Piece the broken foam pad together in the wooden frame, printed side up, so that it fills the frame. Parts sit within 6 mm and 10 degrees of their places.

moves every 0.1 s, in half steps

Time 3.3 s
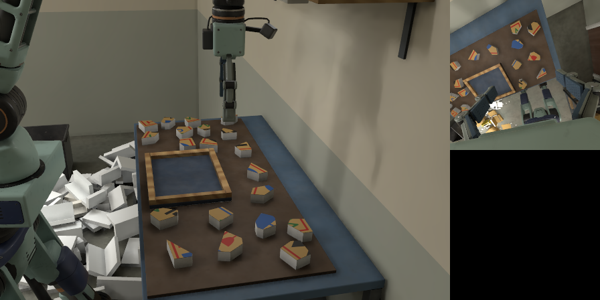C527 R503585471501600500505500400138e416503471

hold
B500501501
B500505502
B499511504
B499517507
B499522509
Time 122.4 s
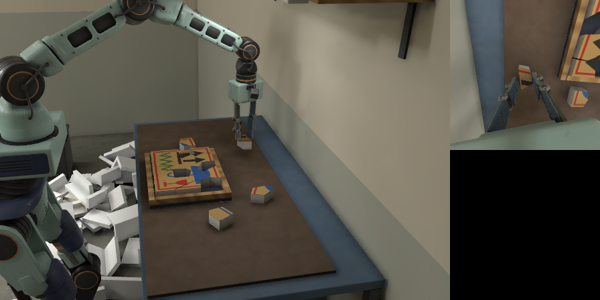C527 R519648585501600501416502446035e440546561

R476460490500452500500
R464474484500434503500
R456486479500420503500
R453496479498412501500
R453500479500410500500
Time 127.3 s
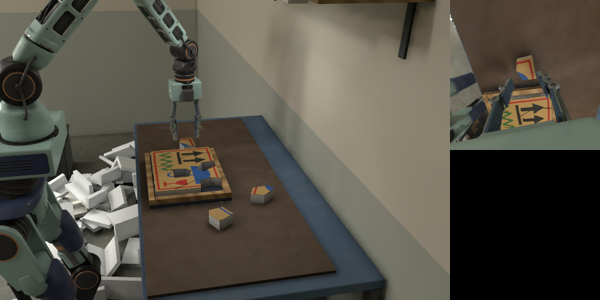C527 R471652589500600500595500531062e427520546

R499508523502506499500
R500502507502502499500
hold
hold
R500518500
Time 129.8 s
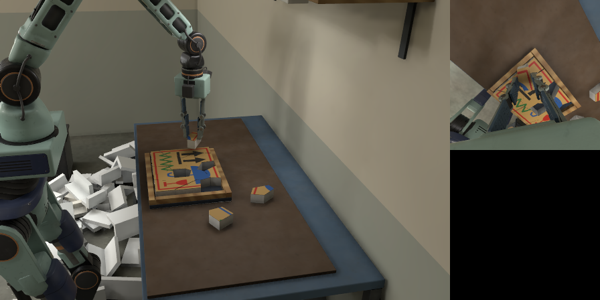C527 R479642565500600501595500467033e421513535

R542500371497582500500e506496477
R539504375497582500500e511502480
R541508377498580501500e519510475
R538512383498576501500
R533514394499568498500
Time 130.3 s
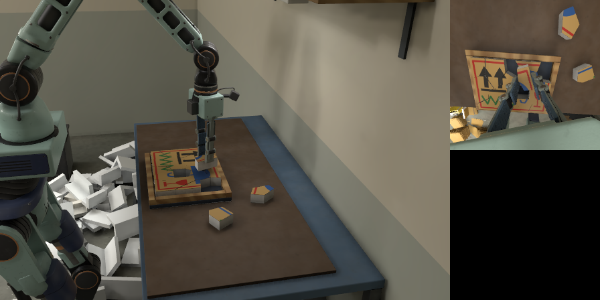C527 R490643531500600500545501411033e426514527

R524512422499550498500
R516508453499530498500
R508504480497514500500
R501502494
R500500500
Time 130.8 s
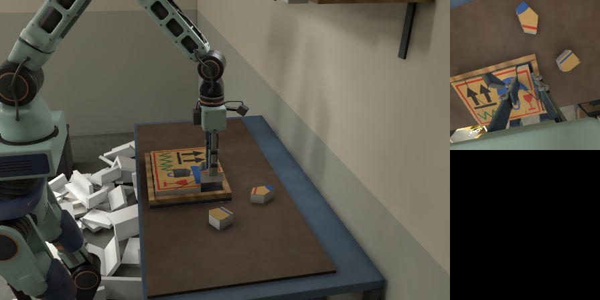C527 R494645519500600500520500402033e429517525

hold
hold
R500506500502498499500
R499512498502496499500
R499522498502496499500
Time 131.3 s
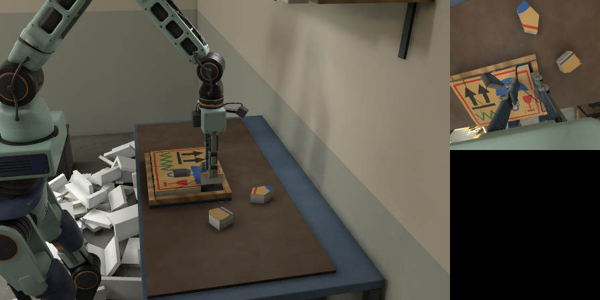C527 R494647518501600500522500402033e429517524

R499528498
R500528500
R498522501
R500514500
R500506500499500498521
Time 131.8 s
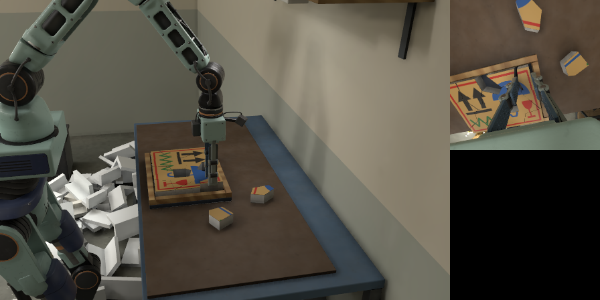C527 R494653518501600501522500402033e433520524

R500502500
R500500500500500500500
hold
hold
hold
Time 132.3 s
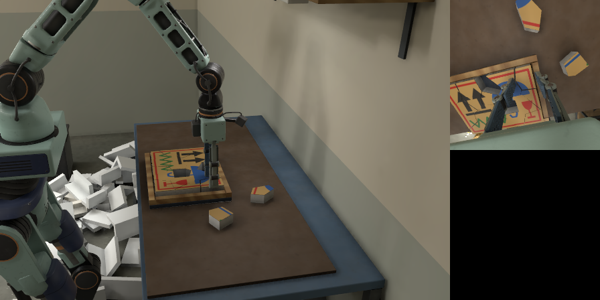C527 R494653518501600500522500402054e433520524

R499482496500498500500
R501466487500494500500
R505466465500484500500
R510478442500472500512
R515496416501460502500
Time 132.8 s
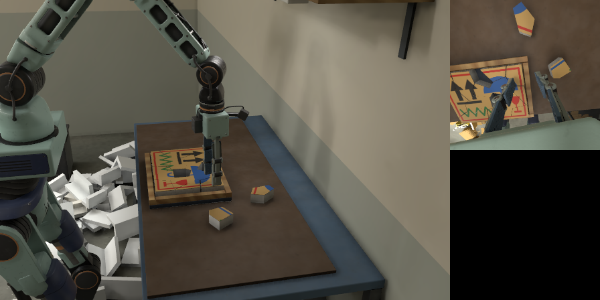C527 R495647509501600500538500407056e430517519

R515512399500452503500
R513524400498452501500
R515528409500456500500
R510526434500468500500
R506520459499480498500
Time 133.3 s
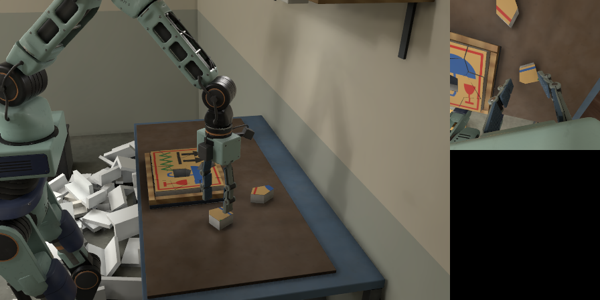C527 R498653486500600500569501428066e436524503

R502510482
hold
hold
hold
R500516500
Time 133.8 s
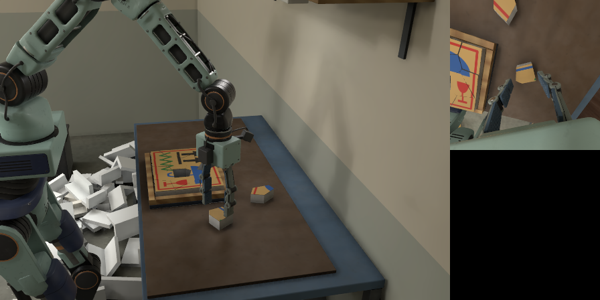C527 R499654485500600500571500429066e436524502

R500530500
R500528500
R500514500
R498504501
R498502501500500500467
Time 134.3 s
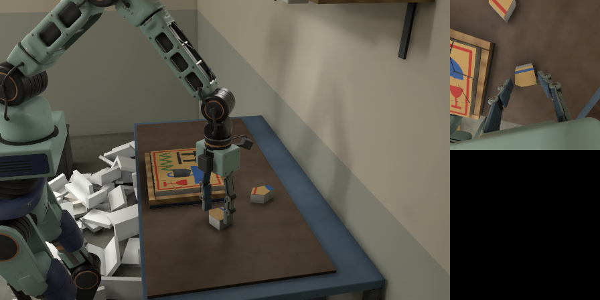C527 R498659485500600500571499429066e438527501

R500500500
hold
hold
hold
hold
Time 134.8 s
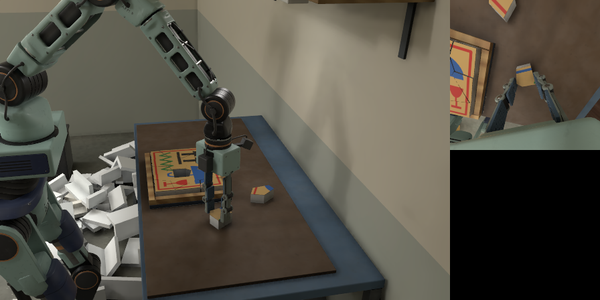C527 R499659485500600500571499429041e438527501

R500496500
R500470500
R500442503
R494434509500510500500
R489442520500526500496
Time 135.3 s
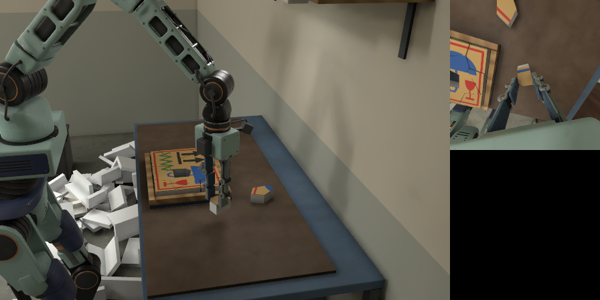C527 R498647486501600500566499425036e433521503

R480458538498548501500
R472472554500566503500
R466486563501578502500
R464496567501586502500
R462500568500588500500
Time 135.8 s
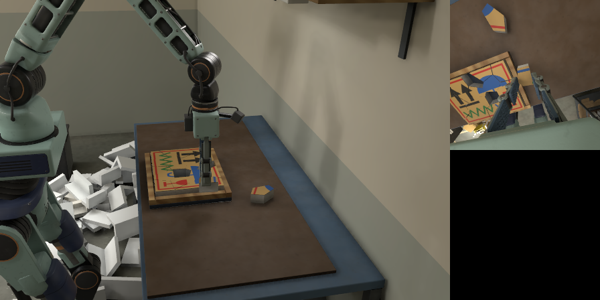C527 R489642502500600500504500400035e426514516

R462500571500588500500
R462500571501588502500
R460500569501588502500e474490557
R462504568501590502500
R463508570500588500500
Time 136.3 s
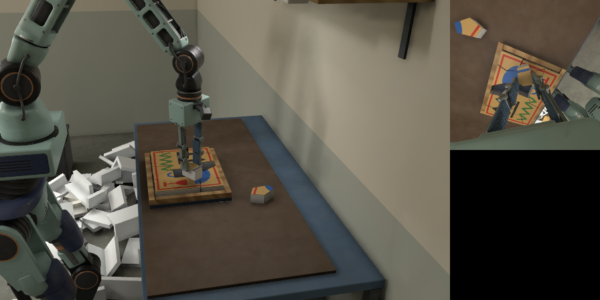C527 R479643521501600501428501431035e419510531

R464512564500582500500
R467512557500574500500
R477512543501556502500
R487508526500534500500
R495504511500516500500
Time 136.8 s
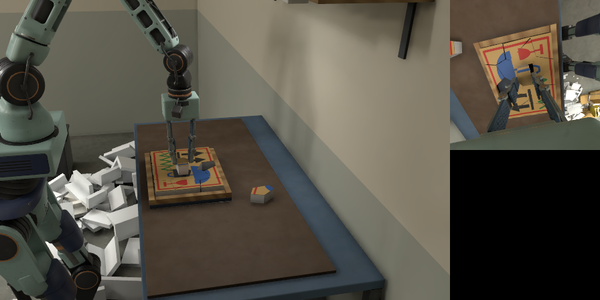C527 R472645533501600500403501474035e414510541

hold
hold
hold
R498506501500502500500
R497512502498504501500
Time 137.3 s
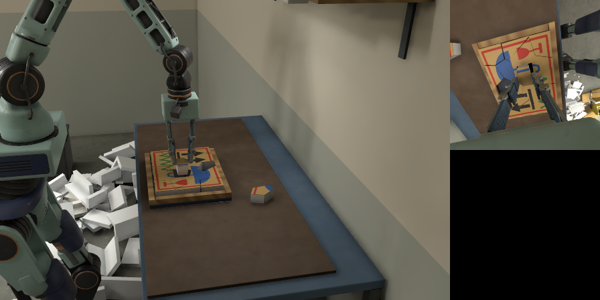C527 R472646533501600500403501477035e414510541

R497522502
R498528501
R500528500
R500522500
R500514500
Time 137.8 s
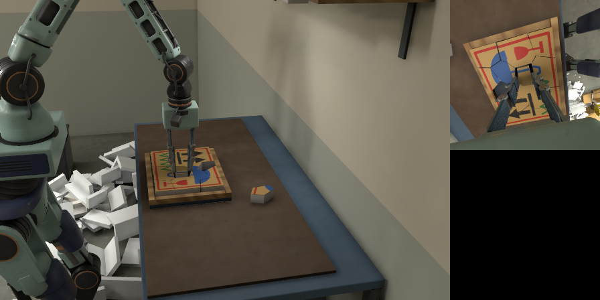C527 R472653533500600500402500478035e418513543

R499506498500500500523
R499502498
hold
hold
hold
hold
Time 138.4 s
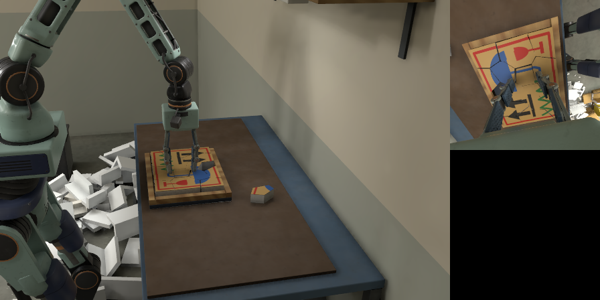C527 R472653533500600500402500478058e419514543

R504482499500496500500
R514466495500490500500
R536466489500472500500
R560478480500450500500
R585492472501428502500
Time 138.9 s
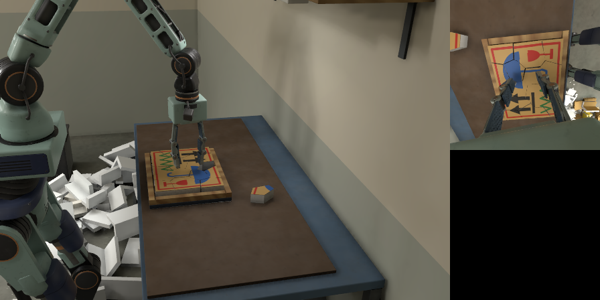C527 R479647531500600499409500458058e419513540

R602498465501414502500
R610502462502408499500
R609502463502408499500
R609506463502408499500
R610514465502408499500
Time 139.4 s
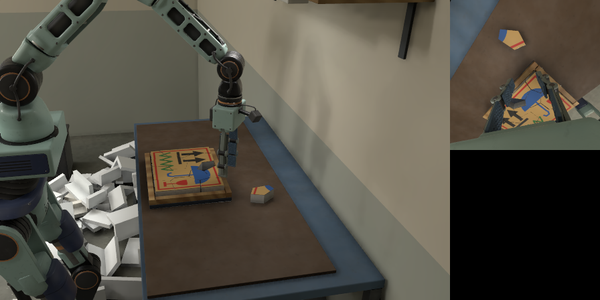C527 R508647521499600500472499404058e438526528

R601524466500414497500
R589528470500424497500
R567526477500444497500
R542520487500466497500
R519508496500484497500
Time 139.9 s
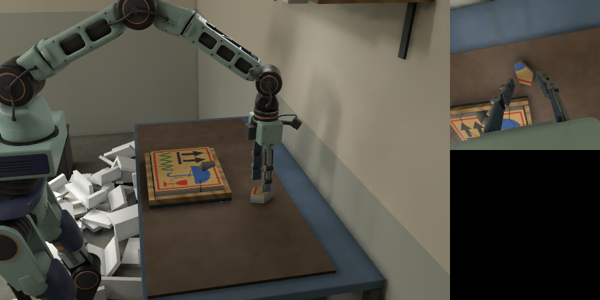C527 R529653514499600500532500405058e451543519

hold
R500500500
hold
hold
hold
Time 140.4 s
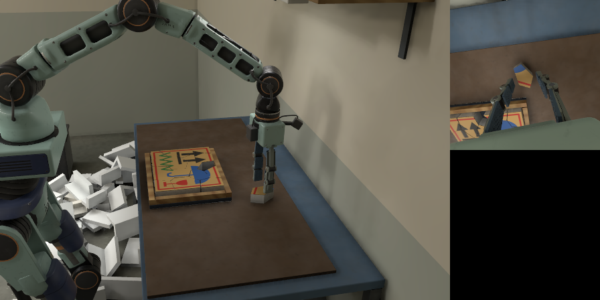C527 R529653514500600500534500406058e452543518

R500516500
R501530502
R501528502
R500514500
R500504500
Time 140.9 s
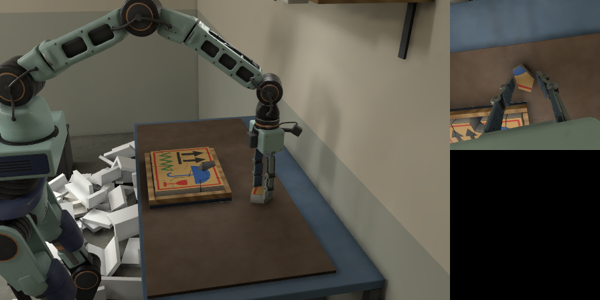C527 R530658514500600500534500406058e453546519

R500502500500500500469
hold
hold
hold
hold
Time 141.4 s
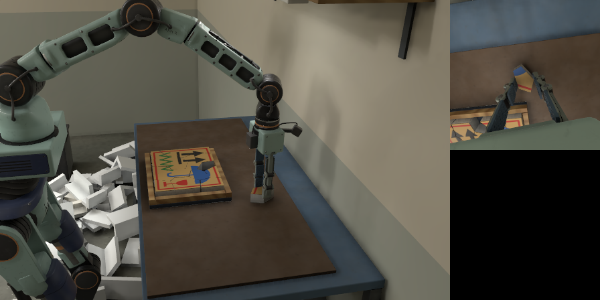C527 R530659514500600500534500406040e453546519

hold
hold
hold
R500496500
R500470500
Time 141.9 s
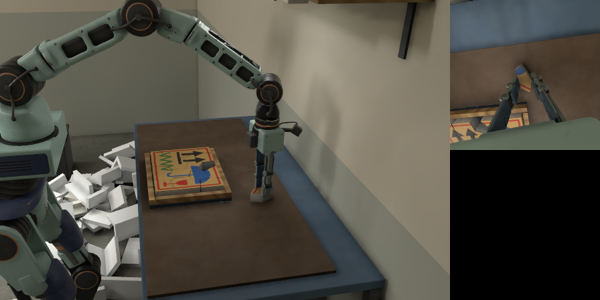C527 R529657514500600500534500406031e453546518

R500440500
R495432503500510500496
R487444509500524500500
R477460519500546500500
R465474527501564502500
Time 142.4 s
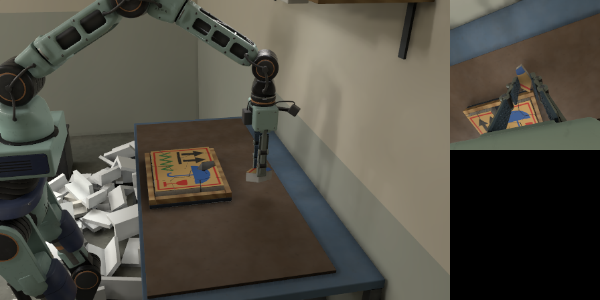C527 R526643517501600500508500400030e447536521

R459486531501578502500
R459496531498582501500
R457500533498584501500
R457500533501586502500e473478548
R456500531501586502500e472480547
